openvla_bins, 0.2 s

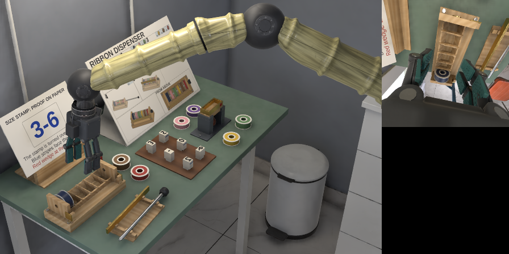R -299 94 1617, -10 87 48, 77 37 -52, 63. Camera 1153, 0 -81 -58

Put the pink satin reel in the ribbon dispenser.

148 108 153 146 145 120 143
